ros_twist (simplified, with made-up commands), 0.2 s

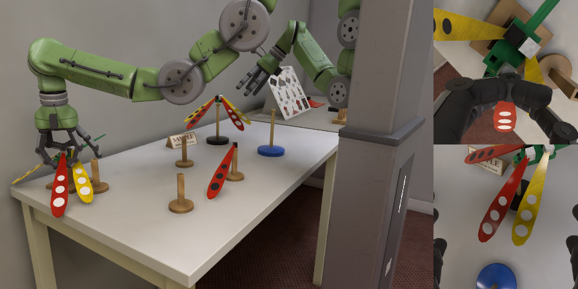R 405 -188 1019, 53 32 -79, 38 -92 -11, 126, tips 18 -74 147, 18 74 147, -18 74 147, -18 -74 147. L 504 468 888, 12 -5 -99, -54 -84 -2, 47, tips 18 85 142, 18 22 102, -18 -15 147, -18 16 146. Base. Camera -295 793 1162, 63 -72 -29, -75 -66 1

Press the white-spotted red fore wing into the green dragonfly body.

right_twist: {linear: {x: 0.000, y: -0.002, z: 0.000}, angular: {x: 0.00, y: 0.00, z: 0.00}}
right_gripper: {position: 0.126}
right_thumb: {thumb_x: 0.000, thumb_y: 0.000, thumb_z: 0.000}
right_index: {index_x: 0.000, index_y: 0.000, index_z: 0.000}
right_middle: {middle_x: 0.000, middle_y: 0.000, middle_z: 0.000}
right_ring: {ring_x: 0.000, ring_y: 0.000, ring_z: 0.000}
left_twist: {linear: {x: 0.003, y: 0.000, z: -0.025}, angular: {x: 0.17, y: 0.26, z: 0.00}}
left_gripper: {position: 0.047}
left_thumb: {thumb_x: 0.000, thumb_y: 0.000, thumb_z: 0.000}
left_index: {index_x: 0.000, index_y: 0.000, index_z: 0.000}
left_middle: {middle_x: 0.000, middle_y: -0.021, middle_z: 0.009}
left_ring: {ring_x: 0.000, ring_y: 0.020, ring_z: 0.009}
cmd_vel: {linear: {x: 0.000, y: 0.000}, angular: {z: 0.00}}
